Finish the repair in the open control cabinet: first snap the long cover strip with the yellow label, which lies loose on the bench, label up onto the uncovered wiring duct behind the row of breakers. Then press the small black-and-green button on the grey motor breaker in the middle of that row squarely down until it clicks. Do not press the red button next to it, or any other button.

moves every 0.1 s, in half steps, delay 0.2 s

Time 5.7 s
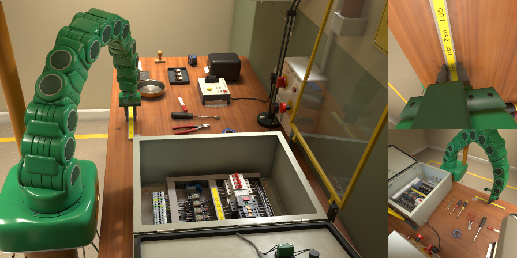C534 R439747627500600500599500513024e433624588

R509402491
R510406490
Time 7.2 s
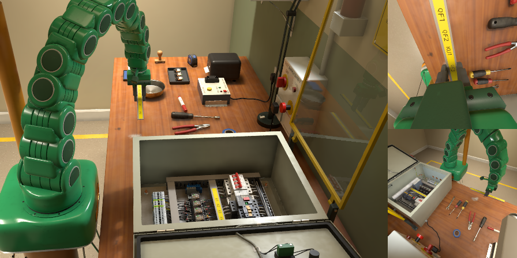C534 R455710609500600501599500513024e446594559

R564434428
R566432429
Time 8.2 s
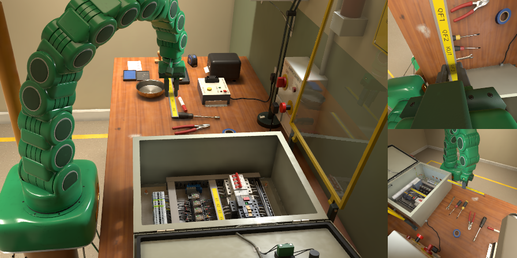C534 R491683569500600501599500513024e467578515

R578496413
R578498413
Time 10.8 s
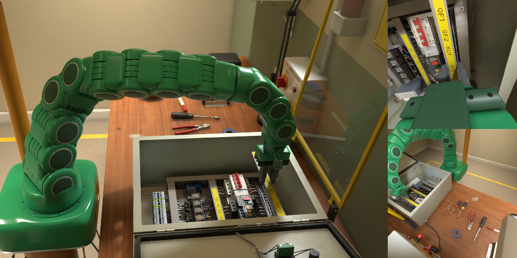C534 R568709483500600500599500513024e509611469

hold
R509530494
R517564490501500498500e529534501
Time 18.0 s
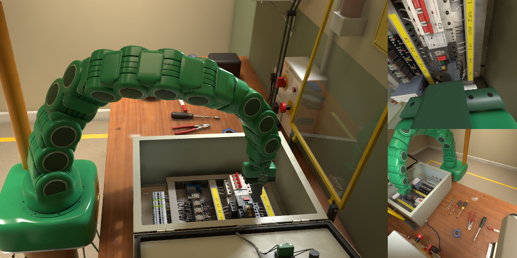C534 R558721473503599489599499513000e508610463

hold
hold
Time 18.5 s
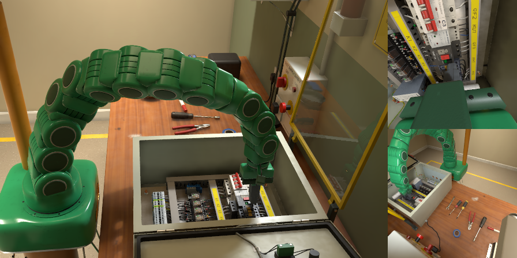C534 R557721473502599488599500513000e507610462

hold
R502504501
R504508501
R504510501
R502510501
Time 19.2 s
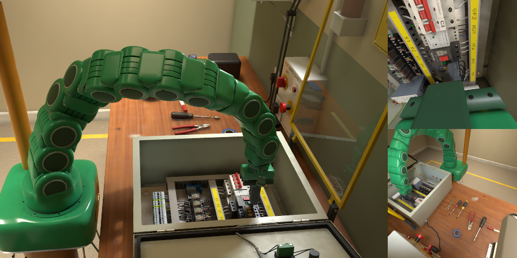C534 R558723473501599488599500513000e508612463

R498506499
R498508499
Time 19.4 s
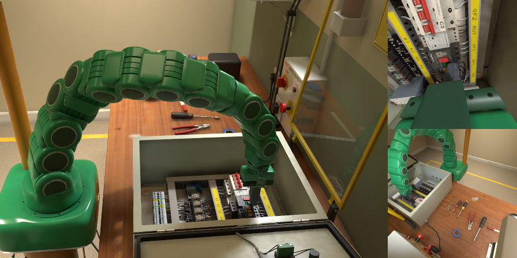C534 R558724473501599488599500513000e509612463

R498510499
R498512499
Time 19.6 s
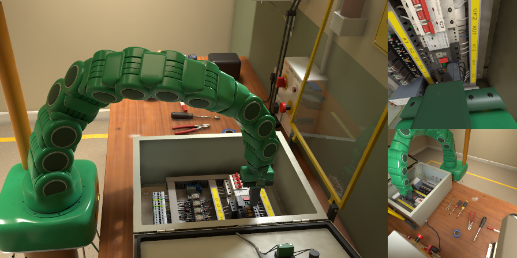C534 R558724473502599489599500513000e509613463

R498514499
R500498500
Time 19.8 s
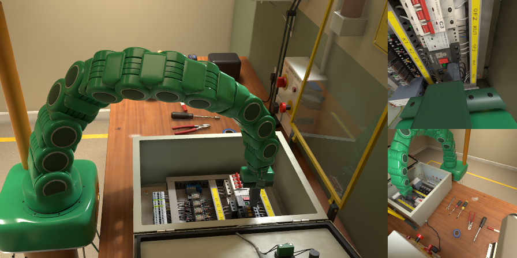C534 R558725473502599489599500513000e509613463

hold
hold
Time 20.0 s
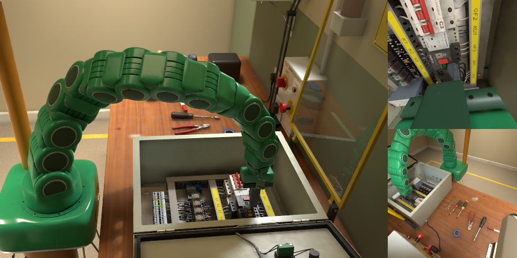C534 R558725473502599489599500513000e509613463

hold
hold
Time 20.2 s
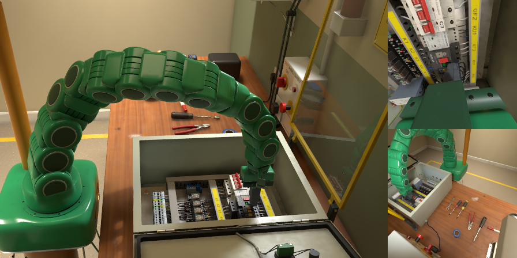C534 R558724473501599489599500513000e509613463

hold
R498480499
R498456499
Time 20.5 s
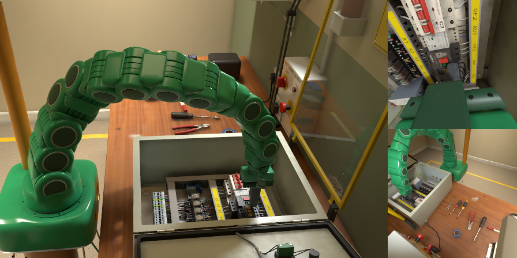C534 R558724473501599489599500513000e509613463

R497430500
R496416502503500500540
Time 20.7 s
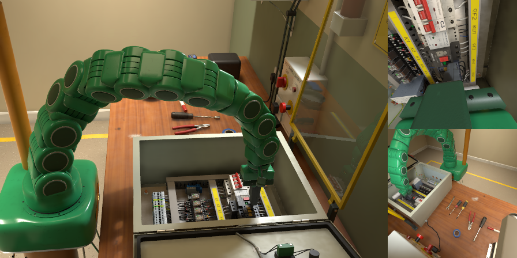C534 R557720473502599489599500513000e507610463

R493408500506500502540
R488406499509500501540
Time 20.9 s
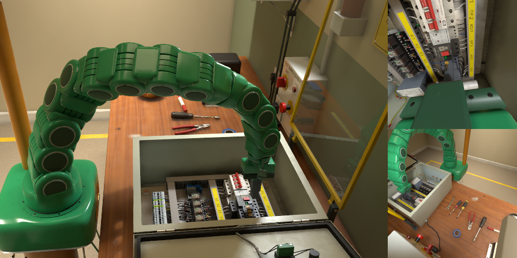C534 R557714473502599489599500513000e506607463

R487408501510500503540
R483412500510500503540
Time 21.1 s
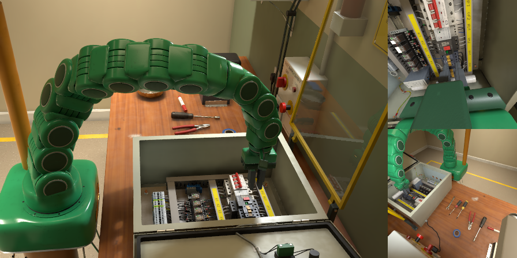C534 R556704473502600492599499513023e502601461

R484424501510500503540
R486442499508500503535
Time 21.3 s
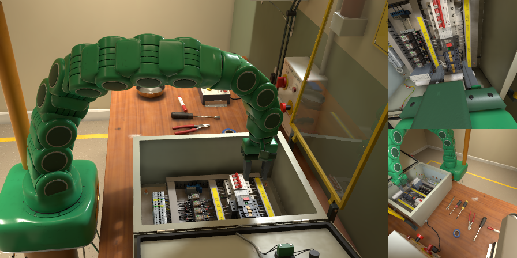C534 R555694473501600496599499513052e498596458

R493468500
R497488500
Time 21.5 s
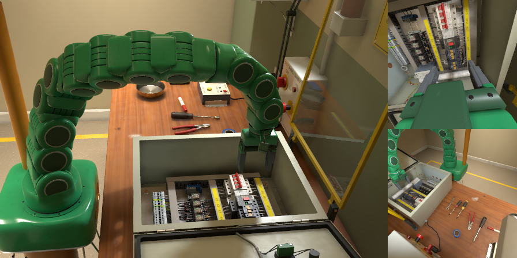C534 R553685473501600500599499513088e493591454

hold
hold
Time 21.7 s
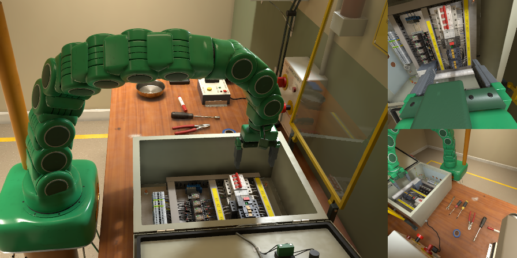C534 R552684473501600500599499513094e493590454

hold
hold
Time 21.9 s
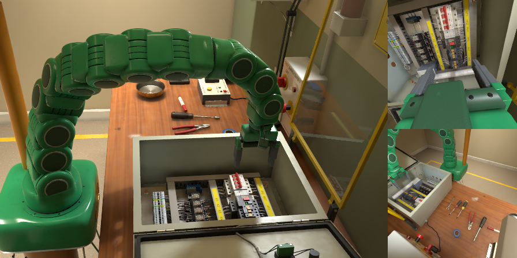C534 R552684473500600500599500513094e493590454

hold
hold
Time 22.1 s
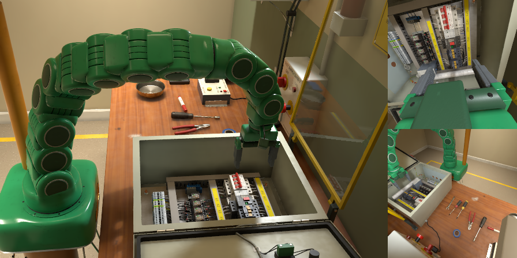C534 R552684473500600500599500513094e493590454

hold
hold
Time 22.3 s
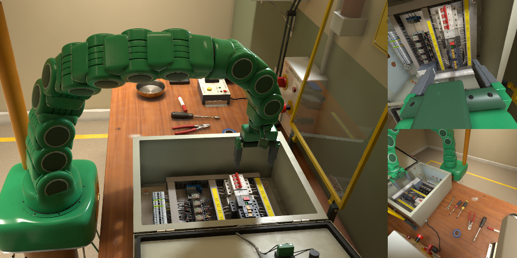C534 R552684473500600500599500513094e493590454

hold
hold
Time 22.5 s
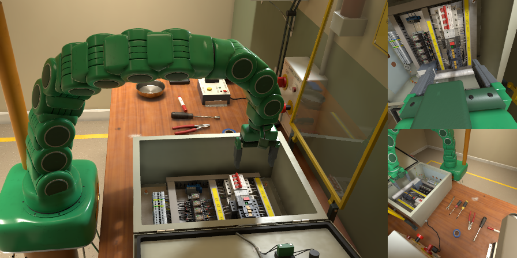C534 R552684473500600500599500513094e493590454

done
